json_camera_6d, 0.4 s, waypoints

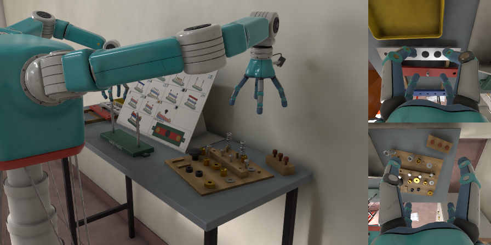R 208 -56 1070, 0 94 33, -12 33 -94, 126, tips 0 -73 123, 72 0 123, 0 72 123, -72 0 123. L -303 -113 1670, 0 95 32, 99 5 -16, 69, tips 0 41 123, 42 0 123, 0 -41 123, -42 0 123. Base. Camera 506, -1 -95 -32
{"right": {"position": [0.208, -0.056, 1.070], "rotation": [0.992, 0.039, -0.117, -0.124, 0.328, -0.937], "gripper": 0.126, "thumb": [0.000, -0.073, 0.123], "index": [0.072, 0.000, 0.123], "middle": [0.000, 0.072, 0.123], "ring": [-0.072, 0.000, 0.123]}, "left": {"position": [-0.303, -0.113, 1.670], "rotation": [0.168, -0.314, 0.934, 0.986, 0.049, -0.161], "gripper": 0.069, "thumb": [0.000, 0.041, 0.123], "index": [0.042, 0.000, 0.123], "middle": [0.000, -0.041, 0.123], "ring": [-0.042, 0.000, 0.123]}, "base": [0.000, 0.000, 0.000]}

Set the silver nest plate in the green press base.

{"right": {"position": [0.208, -0.057, 1.070], "rotation": [0.992, 0.039, -0.117, -0.124, 0.327, -0.937], "gripper": 0.126, "thumb": [0.000, -0.073, 0.123], "index": [0.072, 0.000, 0.123], "middle": [0.000, 0.072, 0.123], "ring": [-0.072, 0.000, 0.123]}, "left": {"position": [-0.304, -0.065, 1.689], "rotation": [0.176, -0.320, 0.931, 0.984, 0.053, -0.169], "gripper": 0.070, "thumb": [0.000, 0.042, 0.123], "index": [0.043, 0.000, 0.123], "middle": [0.000, -0.042, 0.123], "ring": [-0.043, 0.000, 0.123]}, "base": [0.000, 0.000, 0.000]}
